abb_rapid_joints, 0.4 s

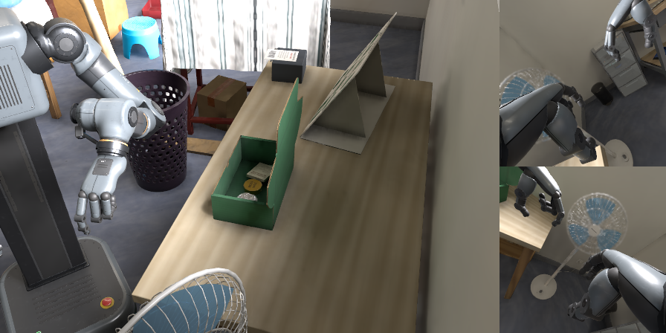R joints 16 25 -28 140 16 -95 28, 474 -88 180, 13 5 -99, 92 36 14, 61, tips 17 8 124, 27 85 125, 6 85 125, -16 85 121. L joints 12 32 -12 133 43 -78 3, 520 134 175, 19 -15 -97, -75 62 -24, 40, tips 16 -8 118, 27 -85 119, 6 -44 75, -13 -40 67. Torso joints 646. Base. Camera 1307 48 926, -67 38 -64, 50 86 -2
T_ROB_R: MoveAbsJ [15.7,25.3,-28.2,139.8,15.5,-94.9,27.7], vmax, fine, tool0;
T_ROB_R: g_MoveTo 60.6;
T_ROB_R: Set_thumb [17.1,8.0,123.6];
T_ROB_R: Set_index [27.1,85.3,125.0];
T_ROB_R: Set_middle [5.6,85.0,124.6];
T_ROB_R: Set_ring [-16.0,84.8,121.2];
T_ROB_L: MoveAbsJ [12.3,32.2,-11.8,133.2,42.7,-78.4,2.8], vmax, fine, tool0;
T_ROB_L: g_MoveTo 40.4;
T_ROB_L: Set_thumb [16.4,-7.6,117.8];
T_ROB_L: Set_index [27.2,-85.0,119.3];
T_ROB_L: Set_middle [5.6,-44.0,74.9];
T_ROB_L: Set_ring [-13.1,-40.4,66.7];
Set_torso [646.3];
Set_base [0.0,0.0,0.0];

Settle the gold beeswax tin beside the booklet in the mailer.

T_ROB_R: MoveAbsJ [15.9,25.2,-28.4,139.5,15.5,-94.9,27.8], vmax, fine, tool0;
T_ROB_R: g_MoveTo 61.1;
T_ROB_R: Set_thumb [16.3,7.8,123.6];
T_ROB_R: Set_index [27.5,85.9,124.9];
T_ROB_R: Set_middle [5.6,84.9,124.6];
T_ROB_R: Set_ring [-15.9,84.2,121.2];
T_ROB_L: MoveAbsJ [12.3,32.2,-11.6,133.1,42.9,-78.4,2.6], vmax, fine, tool0;
T_ROB_L: g_MoveTo 40.8;
T_ROB_L: Set_thumb [16.5,-7.3,117.8];
T_ROB_L: Set_index [27.0,-85.2,119.3];
T_ROB_L: Set_middle [5.6,-44.1,74.5];
T_ROB_L: Set_ring [-13.3,-40.3,66.3];
Set_base [7.4,0.2,4.8];
